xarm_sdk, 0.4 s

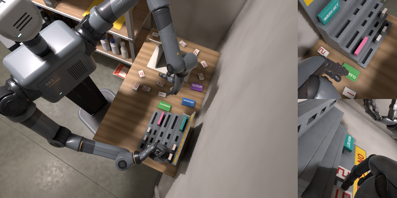R 677 73 212, 93 37 -2, -35 91 22, 13, tips 17 26 123, 25 66 124, 6 45 63, -14 43 56. L 414 338 235, -64 -19 -74, -77 16 62, 96, tips 17 13 122, 29 -106 123, 6 -107 125, -18 -107 121. Base. Camera 614 0 1145, -21 22 -95, 72 69 0
right.set_servo_cartesian([676.9, 72.8, 212.3, 95.7, 77.4, 117.1])
right.set_gripper_position(114)
right.move_thumb(16.8, 26.2, 123.2)
right.move_index(25.3, 66.1, 123.9)
right.move_middle(5.6, 45.1, 63.3)
right.move_ring(-13.6, 43.2, 56.0)
left.set_servo_cartesian([414.2, 337.6, 234.6, 140.2, -14.2, -90.0])
left.set_gripper_position(850)
left.move_thumb(16.8, 12.6, 122.0)
left.move_index(29.1, -106.0, 123.5)
left.move_middle(5.6, -106.9, 124.6)
left.move_ring(-18.0, -107.0, 121.0)
base.move(0.0, 0.0, 0.0)

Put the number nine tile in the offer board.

right.set_servo_cartesian([676.8, 72.5, 207.0, 95.7, 77.4, 117.1])
right.set_gripper_position(0)
right.move_thumb(19.7, 42.6, 119.0)
right.move_index(24.4, 51.2, 119.2)
right.move_middle(5.6, 44.6, 63.5)
right.move_ring(-13.4, 43.3, 56.0)
base.move(0.1, 0.0, 0.0)
